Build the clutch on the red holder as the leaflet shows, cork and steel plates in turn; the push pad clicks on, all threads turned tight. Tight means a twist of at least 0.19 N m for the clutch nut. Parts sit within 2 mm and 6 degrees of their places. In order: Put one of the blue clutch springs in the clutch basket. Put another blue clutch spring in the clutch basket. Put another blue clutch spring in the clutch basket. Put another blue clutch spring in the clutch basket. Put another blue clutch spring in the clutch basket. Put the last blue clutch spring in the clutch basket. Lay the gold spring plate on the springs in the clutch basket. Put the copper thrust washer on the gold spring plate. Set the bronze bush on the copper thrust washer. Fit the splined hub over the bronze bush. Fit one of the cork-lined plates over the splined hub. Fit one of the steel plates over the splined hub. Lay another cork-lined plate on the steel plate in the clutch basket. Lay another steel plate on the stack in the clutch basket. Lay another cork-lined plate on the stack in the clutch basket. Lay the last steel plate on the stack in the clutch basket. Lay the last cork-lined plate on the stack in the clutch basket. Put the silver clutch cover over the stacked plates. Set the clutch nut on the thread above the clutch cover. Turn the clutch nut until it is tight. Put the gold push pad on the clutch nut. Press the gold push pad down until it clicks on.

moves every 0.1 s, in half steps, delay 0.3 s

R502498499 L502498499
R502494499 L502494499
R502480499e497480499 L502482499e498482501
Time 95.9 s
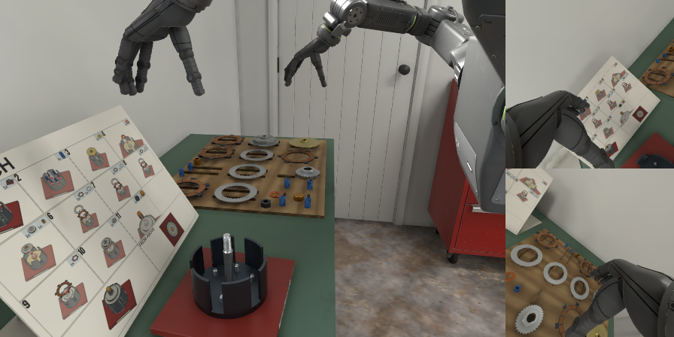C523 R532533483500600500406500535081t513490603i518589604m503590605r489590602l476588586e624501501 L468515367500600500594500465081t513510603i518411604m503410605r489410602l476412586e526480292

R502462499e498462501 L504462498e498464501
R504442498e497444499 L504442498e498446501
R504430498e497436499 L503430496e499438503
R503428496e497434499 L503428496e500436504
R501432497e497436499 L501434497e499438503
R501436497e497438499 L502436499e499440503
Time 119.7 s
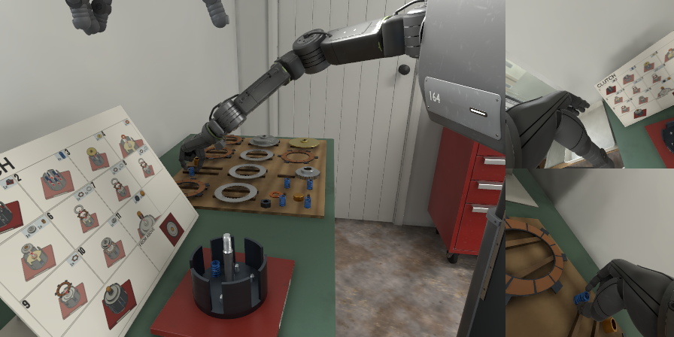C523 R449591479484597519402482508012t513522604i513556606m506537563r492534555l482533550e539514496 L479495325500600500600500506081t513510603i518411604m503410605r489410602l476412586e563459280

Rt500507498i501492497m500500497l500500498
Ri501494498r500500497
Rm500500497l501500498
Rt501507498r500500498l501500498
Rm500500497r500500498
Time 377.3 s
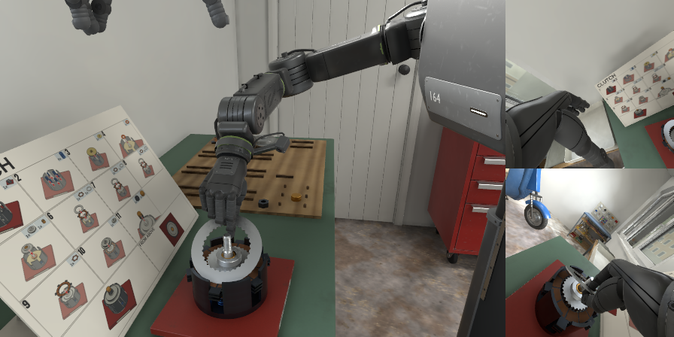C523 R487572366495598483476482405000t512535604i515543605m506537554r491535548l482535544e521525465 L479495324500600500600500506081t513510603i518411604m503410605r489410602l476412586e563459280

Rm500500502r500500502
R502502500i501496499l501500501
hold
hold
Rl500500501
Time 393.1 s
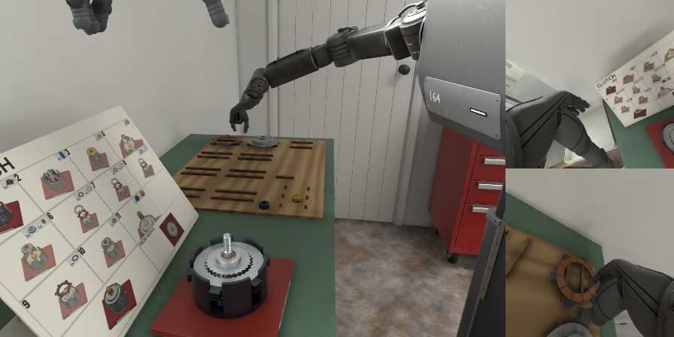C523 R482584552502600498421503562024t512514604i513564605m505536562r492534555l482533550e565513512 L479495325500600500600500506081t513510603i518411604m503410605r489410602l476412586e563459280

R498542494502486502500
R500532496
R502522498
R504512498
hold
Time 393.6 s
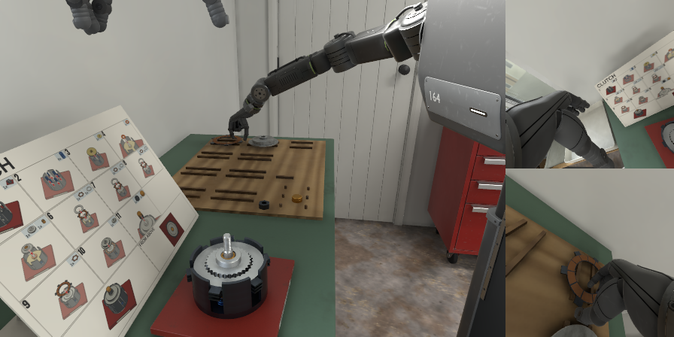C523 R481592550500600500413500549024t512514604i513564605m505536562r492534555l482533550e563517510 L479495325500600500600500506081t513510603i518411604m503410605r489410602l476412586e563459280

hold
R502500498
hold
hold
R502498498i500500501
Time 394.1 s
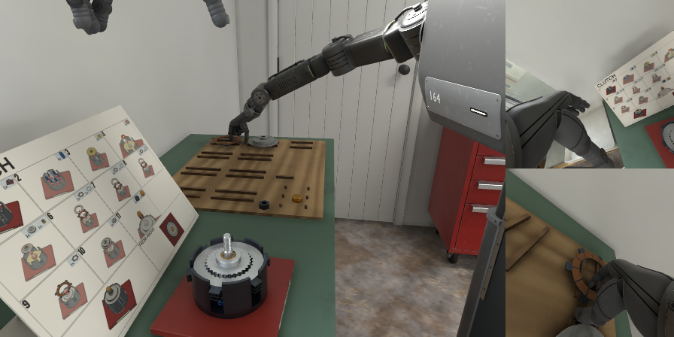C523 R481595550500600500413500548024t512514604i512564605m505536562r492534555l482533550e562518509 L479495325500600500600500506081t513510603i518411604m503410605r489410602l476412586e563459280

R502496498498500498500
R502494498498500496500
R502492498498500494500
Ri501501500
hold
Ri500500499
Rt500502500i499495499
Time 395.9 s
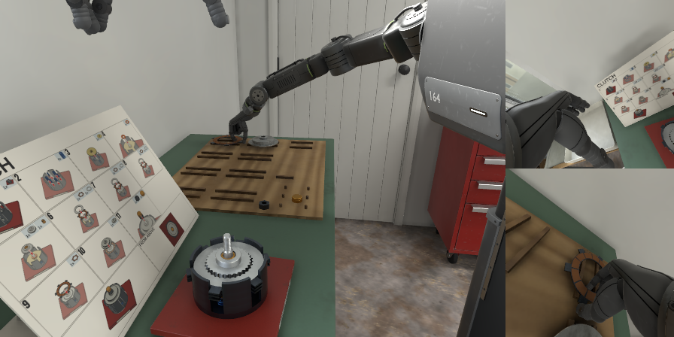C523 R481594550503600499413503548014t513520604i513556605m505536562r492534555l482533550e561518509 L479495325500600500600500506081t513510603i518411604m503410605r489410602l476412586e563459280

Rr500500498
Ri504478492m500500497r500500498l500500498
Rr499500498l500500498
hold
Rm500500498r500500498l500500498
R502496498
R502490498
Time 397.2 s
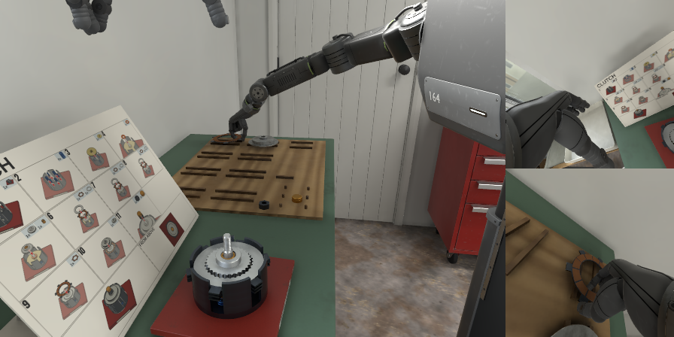C523 R481591550503600499412503548012t513522604i512556605m506538553r492535548l482534543e562517510 L479495325500600500600500506081t513510603i518411604m503410605r489410602l476412586e563459280

R510448365498462502500
R510460345498454500500
R512466333498452500500
R511468329498450500500
R511470329498450500500
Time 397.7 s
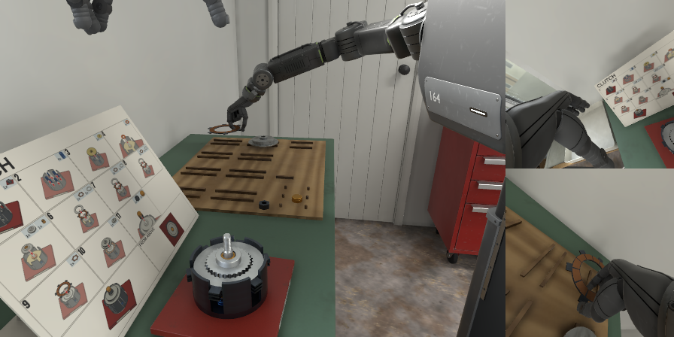C523 R481578535502600500406502534012t513522604i513556605m506538553r491536547l482535542e571509514 L479495325500600500600500506081t513510603i518411604m503410605r489410602l476412586e563459280

R511470329498450500500
R511472329498450500500
R511472329498450500500
R511474329498450500500
R511474329498450500500e459510493
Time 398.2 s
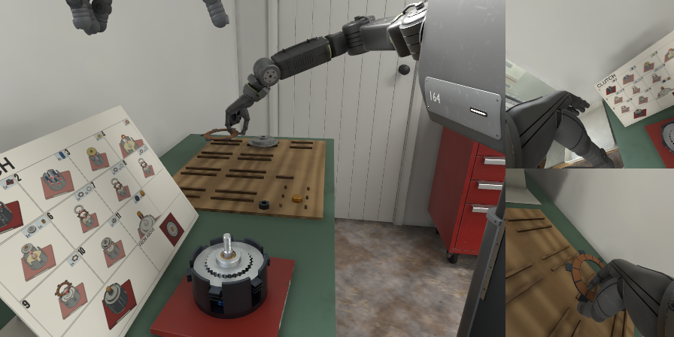C523 R483573506502600501400502505012t513522604i513556605m506538553r491536547l482535542e576506515 L479495325500600500600500506081t513510603i518411604m503410605r489410602l476412586e563459280

R511476329498450500500
R511478329498450500500
R513480329498450500500
R513482329498450500500
R511482331498450502500
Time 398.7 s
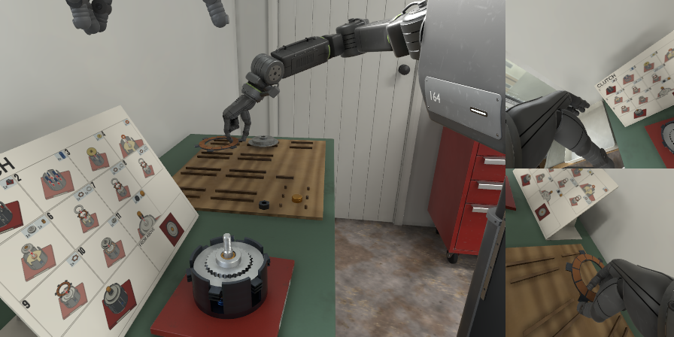C523 R484568474502600501404502473012t513522604i513556605m506538553r491536547l482535542e571507514 L479495325500600500600500506081t513510603i518411604m503410605r489410602l476412586e563459280

R511484331498450502500e407528452
R511486331498450502500e400522442
R511488331498450500500e395522430
R511490331498450500500
R511490331498450500500
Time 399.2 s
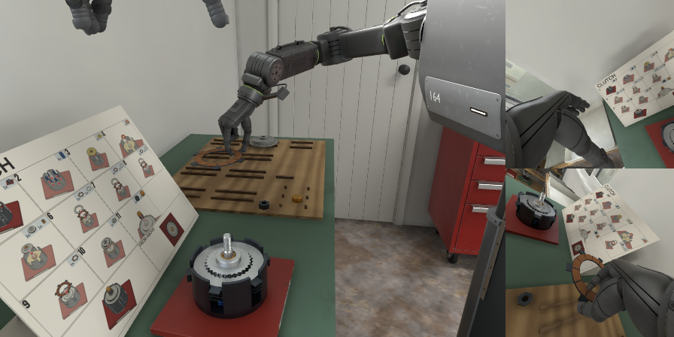C523 R486565438501600501420502440012t513522604i513556605m506538553r491536547l482535542e556512508 L479495325500600500600500506081t513510603i518411604m503410605r489410602l476412586e563459280

R512492333498452500500
R514494333498452502500
R514496333498452502500
R514498337498452502500e420512375
R510498347498454500500e430506374
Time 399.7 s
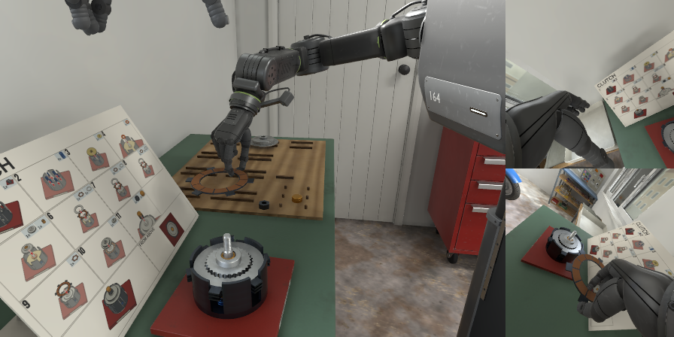C523 R488563405501600501444502417012t513522604i513556605m506538553r491536547l482535542e536517493 L479495325500600500600500506081t513510603i518411604m503410605r489410602l476412586e563459280

R510498375498464500500
R506498409498474500500
R507498447498484502500
R504498476
hold
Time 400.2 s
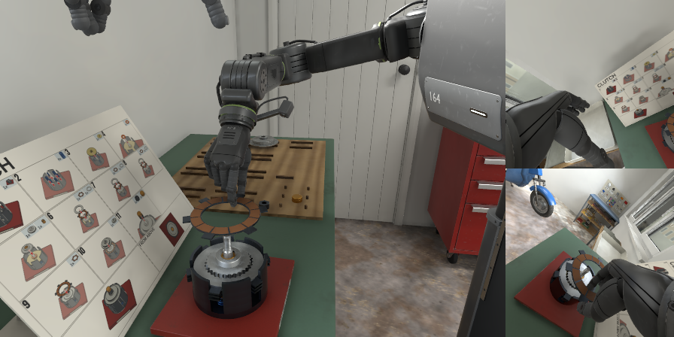C523 R490563376501600501471501404012t513522604i513556605m506538553r491536547l482535542e521519470 L479495324500600500600500506081t513510603i518411604m503410605r489410602l476412586e563459280

R502498500
hold
hold
hold
hold
R502498506
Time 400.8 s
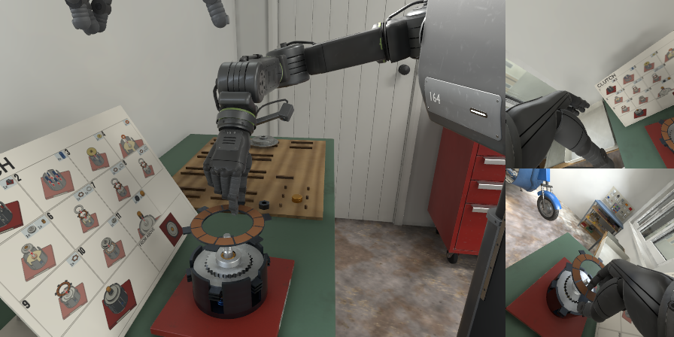C523 R490563371500600501476501403012t513522604i513556605m506538553r491536547l482535542e519520464 L479495324500600500600500506081t513510603i518411604m503410605r489410602l476412586e563459280

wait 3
R502500502
hold
hold
R500504502502500498500
R500514502504500498500
R498532502508498498500
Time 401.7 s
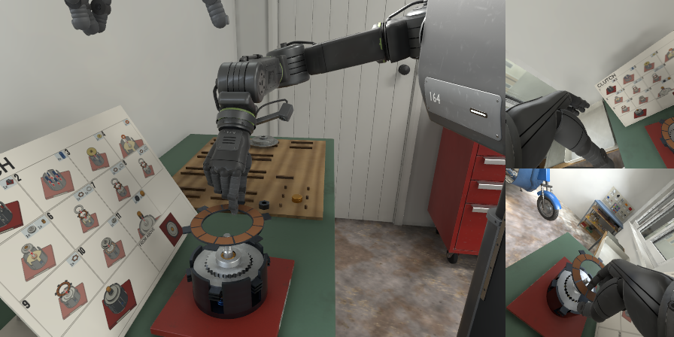C523 R490563371500600501476501403012t513522604i513556605m506538553r491536547l482535542e519520464 L479495324500600500600500506081t513510603i518411604m503410605r489410602l476412586e563459280

R500548502508498498500
R500558500
R500562502504500500500
R502554502
R502544502
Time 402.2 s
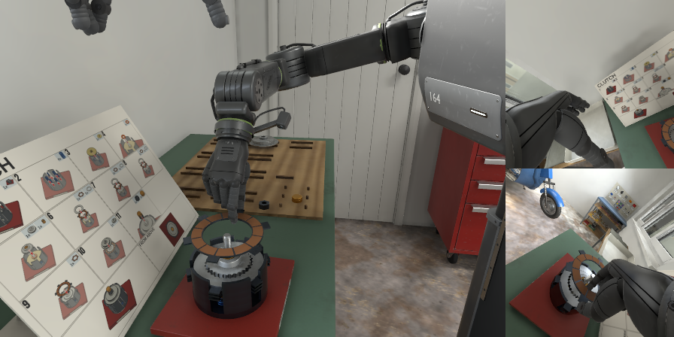C523 R489568371502600504477505403012t513522604i513556605m506538553r491536547l482535542e519521463 L479495324500600500600500506081t513510603i518411604m503410605r489410602l476412586e563459280

R504528502
R502516500
R502508502
hold
hold
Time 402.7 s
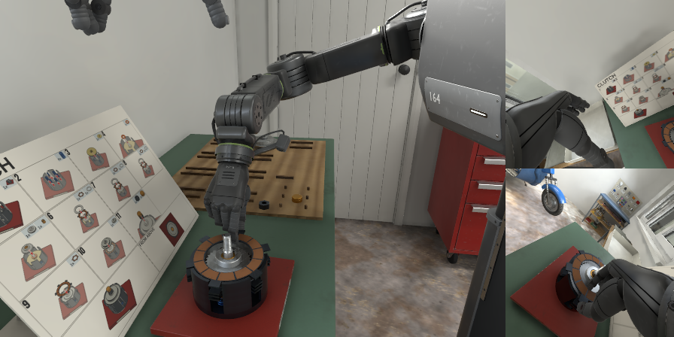C523 R489577371502600506477506403012t513522604i513556605m506538553r491536547l482535542e520526461 L479495324500600500600500506081t513510603i518411604m503410605r489410602l476412586e563459280

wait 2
Rt502511497i502488497
Rt500501500i500499500
Rt500499500i500501500
Rt500499500i500502500
Rt500499500i500503500
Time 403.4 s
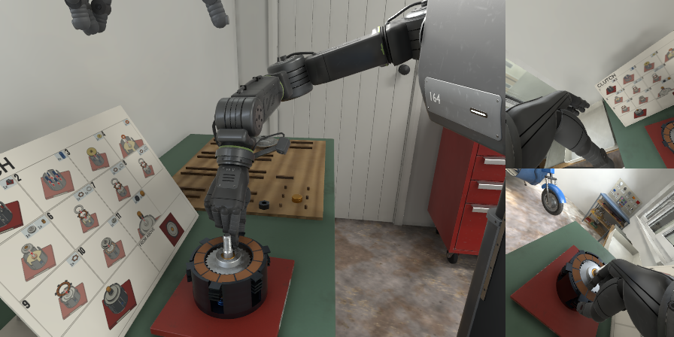C523 R489578372502600506476506403012t513522604i513556605m506538553r491536547l482535542e520527461 L479495324500600500600500506081t513510603i518411604m503410605r489410602l476412586e563459280

Rt500498500i500504500
Rt500494500i500508501m500499504r500500502l500499503
Rt500495500i500510501m500500505r500499503
Rt500497500i499511501m500500505r500499506l501498505
Ri499512500m500500505l500499502
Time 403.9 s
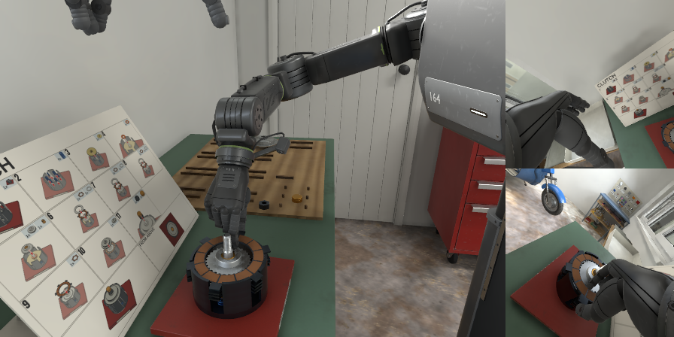C523 R489578372502600506476506403016t513519604i513557605m506538553r491536547l482535542e520526461 L479495324500600500600500506081t513510603i518411604m503410605r489410602l476412586e563459280

Ri499512500m500500504l500500501
Rt500501500i499509500m500500503r500500502l500500501
R502494500l500500502
R502480500m500500501l501500501
R500456500i500504500r500500501l501500501
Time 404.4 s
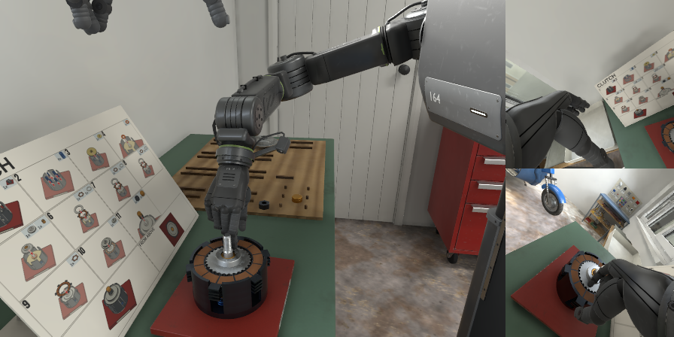C523 R489578372502600505476506403024t513514604i513566605m506537560r491534553l481533547e520526461 L479495324500600500600500506081t513510603i518411604m503410605r489410602l476412586e563459280

R500426500l501500501e488458501
R502416500i500497500
R504422502i500494500r500499501l500500501
R504444502i500494500
hold
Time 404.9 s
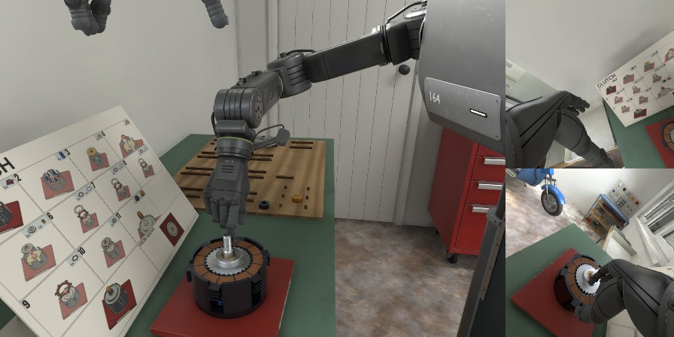C523 R489573371502600505476506403026t513515604i512570605m506537562r491534555l482533549e519524461 L479495324500600500600500506081t513510603i518411604m503410605r489410602l476412586e563459280

R500484502
hold
hold
hold
hold
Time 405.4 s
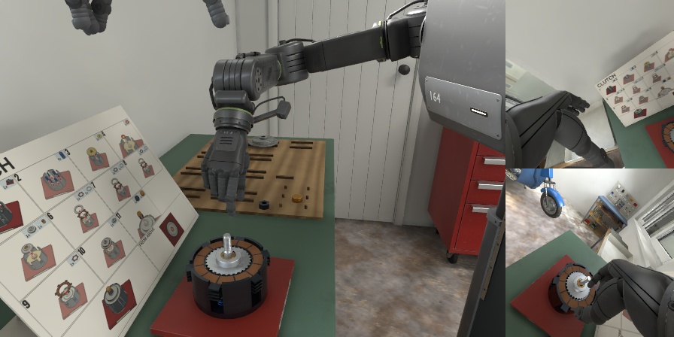C523 R489563371502600506476506403023t513515604i512564605m506537562r491533556l482533550e518518462 L479495324500600500600500506081t513510603i518411604m503410605r489410602l476412586e563459280

Rt500499500i500501500m499500501
Rt500494501i501507501m499500510
Rt500485501i504516501m499510528
Rt500479499i504518500m499535539
Rt500481498i505516498m500546531
Rt500488498i504510498m501540514
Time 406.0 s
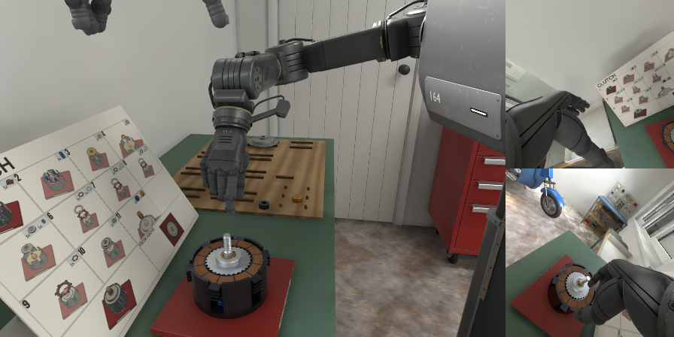C523 R489562371502600506476506403028t513512605i513569606m505536569r491533556l482533550e518518462 L479495324500600500600500506081t513510603i518411604m503410605r489410602l476412586e563459280

Rm501523502
hold
hold
R501500516500506500500
R498500536500514500500
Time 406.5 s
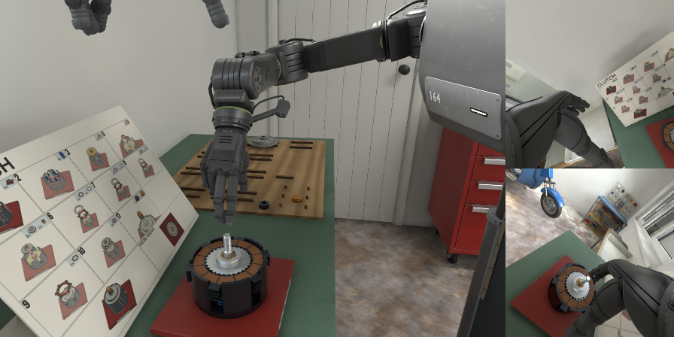C523 R489562371502600506476506403081t513490603i519589604m505588606r491533556l482533550e518518462 L479495324500600500600500506081t513510603i518411604m503410605r489410602l476412586e563459280

R495500572500530500500
R489500607498546500500
R486502635498558500500
R483502651498564500500
R484502659500566500500e571488612
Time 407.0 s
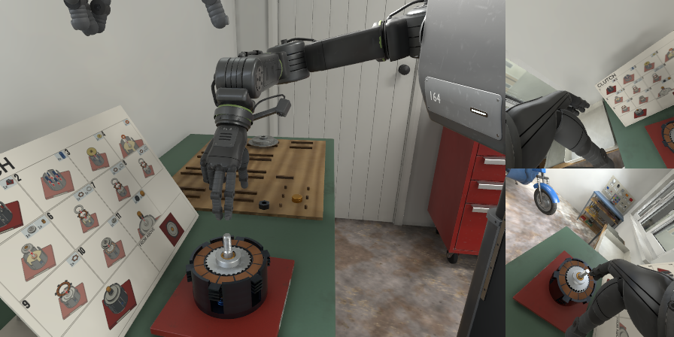C523 R488562377502600506468506406081t513490603i520589604m505589605r491533556l482533550e519518466 L479495324500600500600500506081t513510603i518411604m503410605r489410602l476412586e563459280

R486504661500568500500e577486603
R492508661500570500500e584486599
R496510661500570500500e590486593
R498510660500570502500
R500510662500570502500
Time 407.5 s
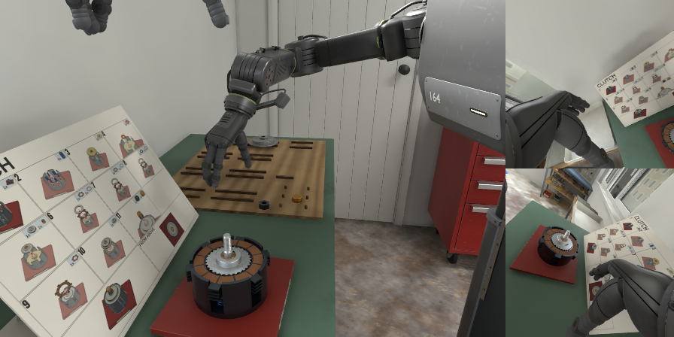C523 R485563407504600503431505428081t513490603i520589604m505589605r491533556l482533550e531517488 L479495325500600500600500506081t513510603i518411604m503410605r489410602l476412586e563459280

R502512662502570502500
R506512662502570500500
R510514660502570500500
R514516659502570502500
R516518659502570502500
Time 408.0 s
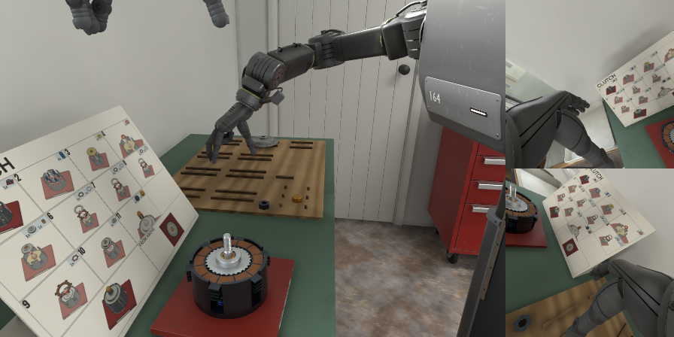C523 R484566438504600500406504467081t513490603i520589604m505589605r491533556l482533550e550514504 L479495325500600500600500506081t513510603i518411604m503410605r489410602l476412586e563459280

R518518659502572502500
R522518659502572502500
R524520657502570502500
R528520657502570502500
R532522656502570502500
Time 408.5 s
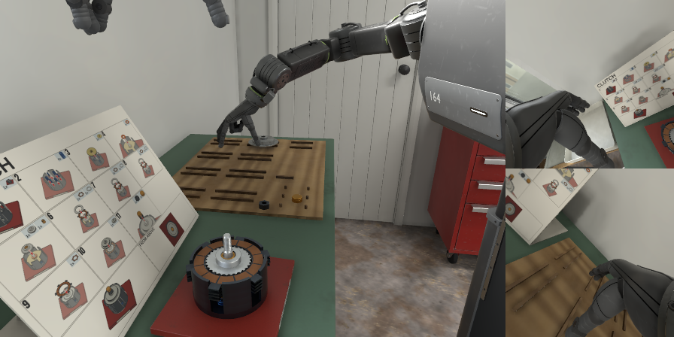C523 R486569469503600499401503514081t513490603i520589604m505589605r491533556l482533550e566510512 L479495325500600500600500506081t513510603i518411604m503410605r489410602l476412586e563459280

R536522656502570502500
R538522654502570502500
R540522654502570500500
R544524654502570500500
R546524651504568500500
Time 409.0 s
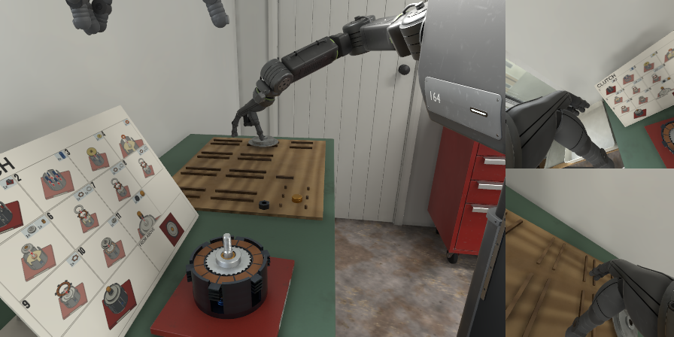C523 R492573500502600498418502558081t513490603i520589604m505589605r491533556l482533550e576506515 L479495325500600500600500506081t513510603i518411604m503410605r489410602l476412586e563459280

R549524649504568500500
R549522645504566500500
R549522635504562500500
R539518610502550502500
R529512578502536502500
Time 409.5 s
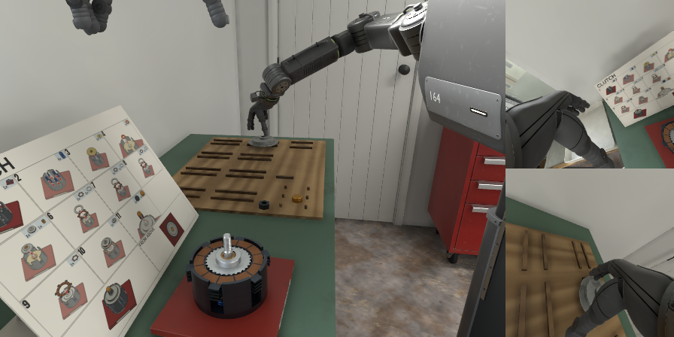C523 R500578530501600499453501588081t513490603i520589604m505589605r491533556l482533550e581504516 L479495325500600500600500506081t513510603i518411604m503410605r489410602l476412586e563459280

R517506545502522500500
hold
hold
hold
hold
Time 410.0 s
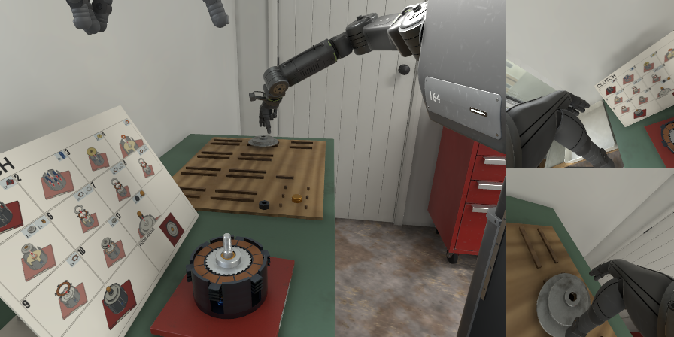C523 R506582548500600500480501598081t513490603i520589604m505589605r491533556l482533550e580505516 L479495325500600500600500506081t513510603i518411604m503410605r489410602l476412586e563459280

hold
hold
R502498496
R502498494
hold
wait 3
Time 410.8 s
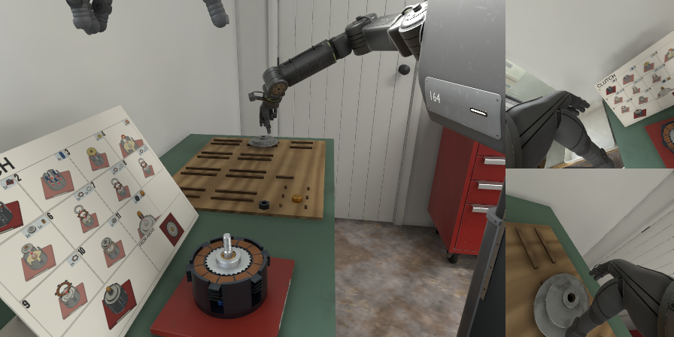C523 R506582548501600500481500598081t513490603i520589604m505589605r491533556l482533550e579505516 L479495325500600500600500506081t513510603i518411604m503410605r489410602l476412586e563459280

R498504498
R496512496500500502500
R490528495
R488538493
R490542495
R494538496
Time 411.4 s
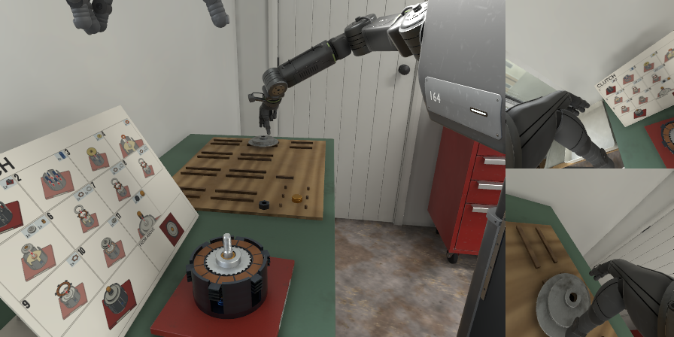C523 R505583548500600500481500598081t513490603i520589604m505589605r491533556l482533550e579505516 L479495325500600500600500506081t513510603i518411604m503410605r489410602l476412586e563459280

R498530496
R500520498
hold
hold
hold
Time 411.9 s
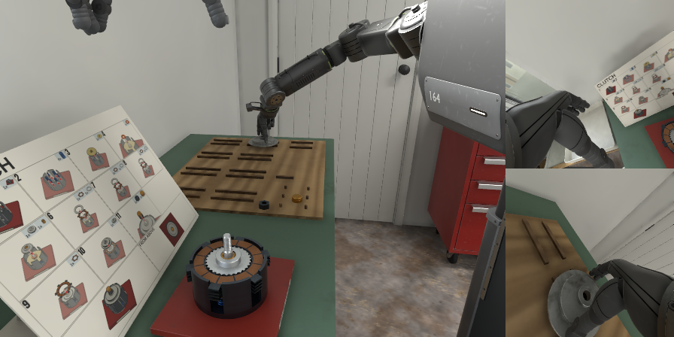C523 R503590547500600500481500598081t513490603i520589604m505589605r491533556l482533550e575509515 L479495325500600500600500506081t513510603i518411604m503410605r489410602l476412586e563459280

Rt500502501i500494501m500497500
R502498498t500504501i500492501m500495500
Rt500505501i500493501
Rt500505501i501500500m500495500
Rt501500500i500501500m500495500
Rt500499500m500495500
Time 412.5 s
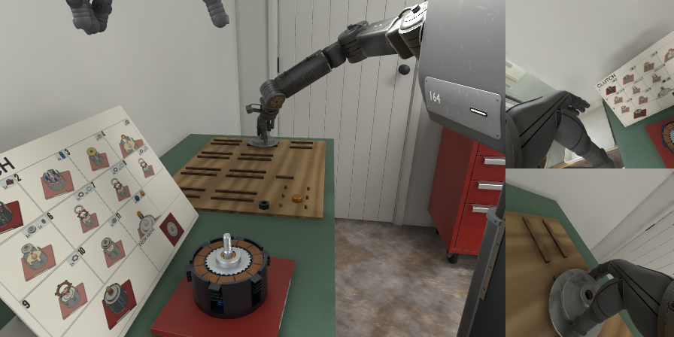C523 R503591547500600500481500598081t513491604i520584605m505587605r491533556l482533550e574510514 L479495325500600500600500506081t513510603i518411604m503410605r489410602l476412586e563459280

Rt500505502i500495501m500498500
Rt500520504i500489502m500493500r500500498l501500499
Rt500533503i499483502m500487500l501500498
Rt501536501i499482501m500484499r500500497
Rt501535501i498481501m500482499l500500498
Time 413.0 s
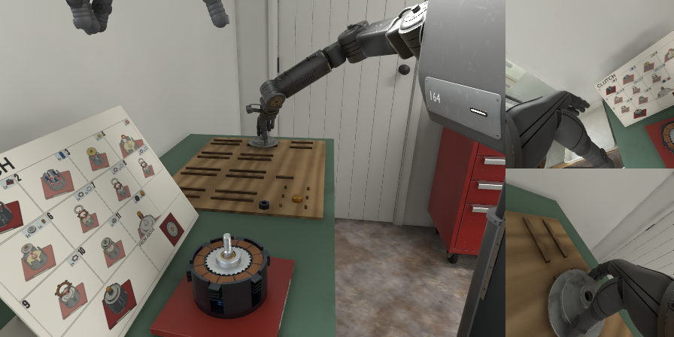C523 R503591547500600500481500598078t513492604i520583605m505582605r491533556l482533550e574510514 L479495325500600500600500506081t513510603i518411604m503410605r489410602l476412586e563459280

Rr500500498l500500498
Rr500500498
Rr500500498l501501498
hold
Rr500500498l500500498
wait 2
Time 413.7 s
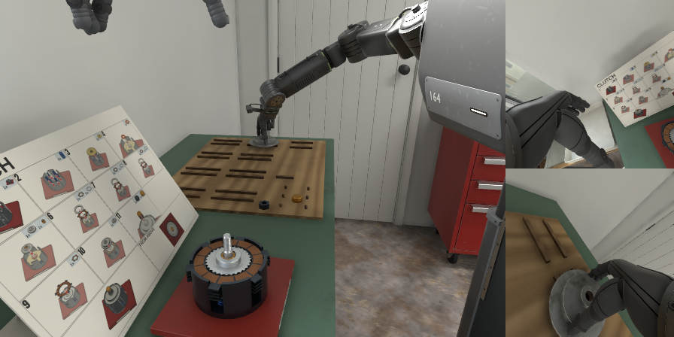C523 R503591547500600500481500598073t512495605i521581606m505581605r492533551l482534545e574510514 L479495325500600500600500506081t513510603i518411604m503410605r489410602l476412586e563459280

R502492498r500501498l500501499
R502482498
R502458496
R501436490
R494428468500492500500t502524495i499487498m500489498r500501499l500501499
R484426439500484500500
R472438402500474500500t501524495i499486498m500488497
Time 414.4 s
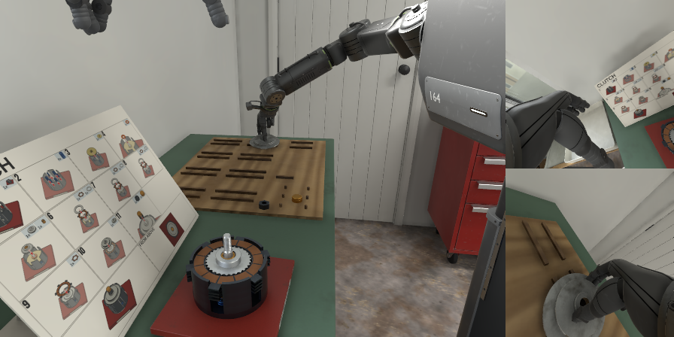C523 R503588547500600500481500598050t512510607i520573607m505572605r492534548l482535543e575509515 L479495325500600500600500506081t513510603i518411604m503410605r489410602l476412586e563459280

R462452372500466502500t501526494i499485498m500487497r500501500
R457464352500462500500
R454470343500460500500t501528493i499485498m501487497
R456474338500458500500t501529493i498484498m501486497
R460474338500458500500
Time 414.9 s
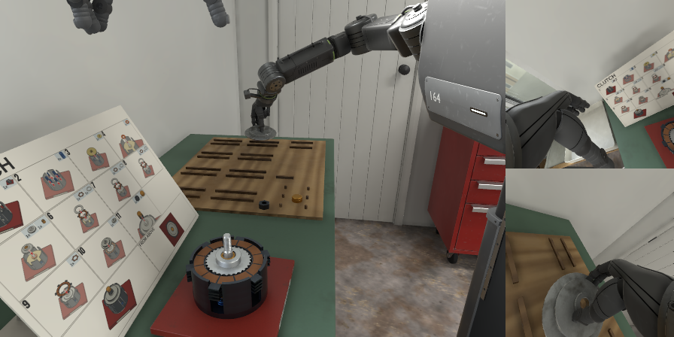C523 R500577535500600500470500596049t513509606i520571606m504571605r492535547l482536542e578505516 L479495325500600500600500506081t513510603i518411604m503410605r489410602l476412586e563459280

R464476338500456500500
R468476336498456500500
R470476336498456500500e433516478
R472476333498458500500e418492473
R472476335498458500500e410476468
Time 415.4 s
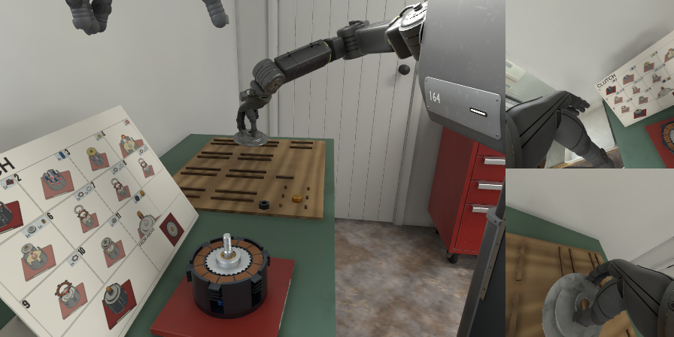C523 R490571501500600501443499582049t512509605i520571605m505571604r492536547l482536542e572509514 L479495325500600500600500506081t513510603i518411604m503410605r489410602l476412586e563459280

R476476335500458500500e403464462
R482478337500456500500e403462454
R486480337500456500500t503530493e400464444
R488480336500458500500e398456432 Le498498502
R490482334500458500500e395442418
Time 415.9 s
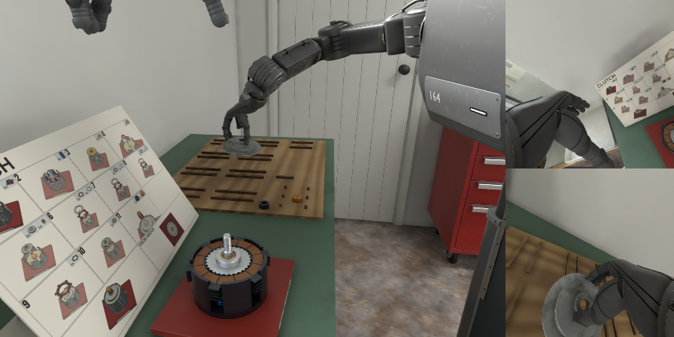C523 R485568473500600500424500565049t512509605i520571605m505571604r492536547l482536542e557508509 L479495325500600500600500506081t513510603i518411604m503410605r489410602l476412586e563459280

R492482334500458500500e396424406
R496484336500456500500e403430396
R500484336500456500500e413434389
R504488335500458500500e420448381
R506488335500458500500e431466382
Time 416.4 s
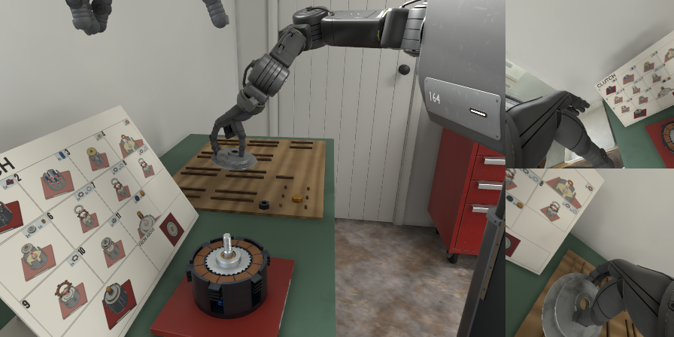C523 R481565437500600500407499538049t513509605i520571605m505571605r492536547l482536542e537499496 L479495325500600500600500506081t513510603i518411604m503410605r489410602l476412586e563459280

R506490335498458500500e441480383
R510492333498456500500e449494383
R512492333498456500500e454504381
R518494335498458500500e463508382
R520496334498458500500e470508380
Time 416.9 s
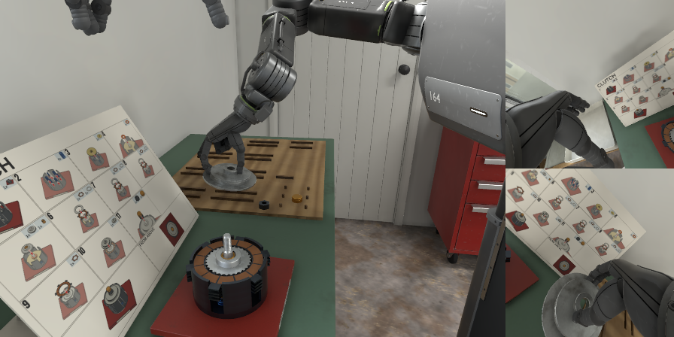C523 R481563405500600501401500510049t513509605i520571605m505571605r492536547l482536542e522489474 L479495324500600500600500506081t513510603i518411604m503410605r489410602l476412586e563459280

R522498338498458500500e477522385
R521496348498460500500
R518496377498468500500
R512496411498476500500
R509498449
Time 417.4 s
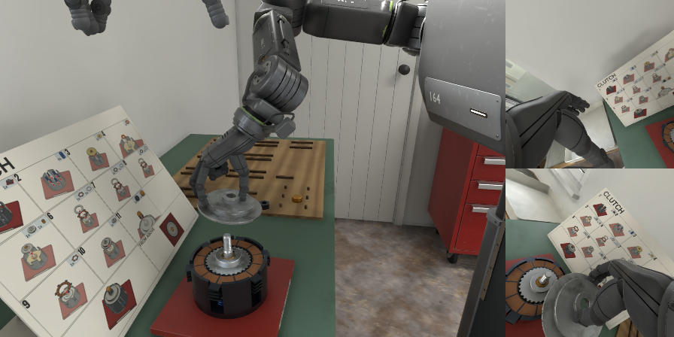C523 R484562373500600501402500482049t513509605i520571605m505571605r492536547l482536542e514490450 L479495324500600500600500506081t513510603i518411604m503410605r489410602l476412586e563459280

hold
R504498494
hold
hold
hold
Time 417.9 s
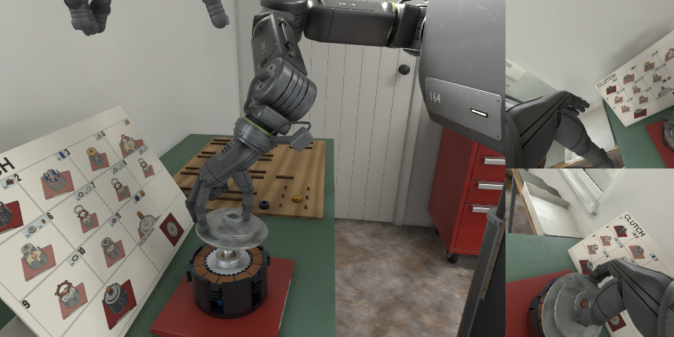C523 R486562358500600501405500469049t513509605i520571605m505571605r492536547l482536542e513493438 L479495324500600500600500506081t513510603i518411604m503410605r489410602l476412586e563459280

hold
hold
R502498506
hold
R502498506
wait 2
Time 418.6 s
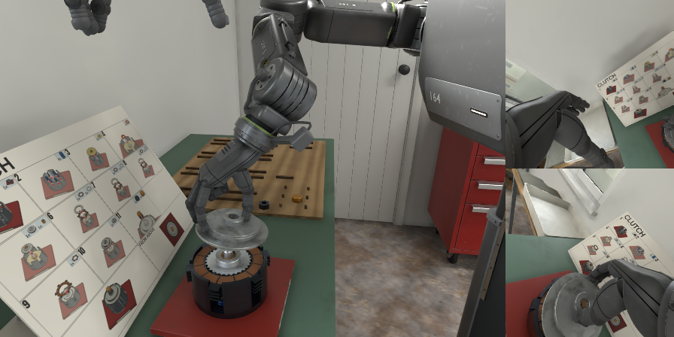C523 R486562358500600500405500469049t513509605i520571605m505571605r492536547l482536542e513493438 L479495324500600500600500506081t513510603i518411604m503410605r489410602l476412586e563459280

hold
R498498500500500496500
R494498498501500490500
R488500497503500484500
R484506495505500480500
R486520497503500480500
R490534499503500486500
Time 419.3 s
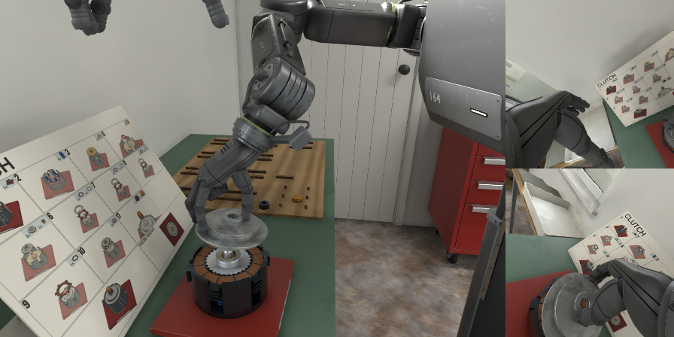C523 R486562358502600500405502469049t513509605i520571605m505571604r492536547l482536542e513493438 L479495324500600500600500506081t513510603i518411604m503410605r489410602l476412586e563459280

R494546500501500492500
R498552502e499528486
R502550502
R502544502
R502532502
